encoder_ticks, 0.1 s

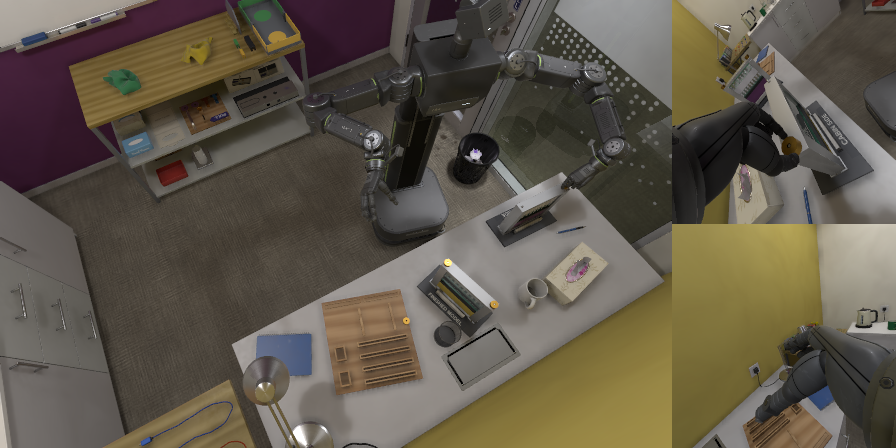R joints 90 85 -72 119 37 -60 118, 562 -401 1296, 80 28 -53, 47 -84 27, 81, tips 13 -10 103, 18 89 104, 3 90 105, -11 90 102, -24 88 86. L joints 50 75 -58 86 116 -69 -73, 468 390 988, 0 0 -100, -30 95 0, 14, tips 14 -23 104, 12 -62 105, 5 -38 53, -9 -36 47, -18 -35 43. Torso joints 802. Base. Camera 1046 -633 2291, -43 8 -90, 22 98 -2
3073,3016,1229,3403,2473,1364,3391,81,13,-10,103,18,89,104,3,90,105,-11,90,102,-24,88,86,2618,2899,1391,3022,3372,1266,1218,14,14,-23,104,12,-62,105,5,-38,53,-9,-36,47,-18,-35,43,802,0,0,2048

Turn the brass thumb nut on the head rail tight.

3073,3016,1229,3404,2474,1363,3391,81,13,-10,103,18,89,104,3,90,105,-11,90,102,-24,88,86,2594,2942,1386,3083,3356,1371,1342,24,13,-15,104,12,-64,105,5,-36,59,-9,-34,52,-18,-34,47,802,0,0,2048
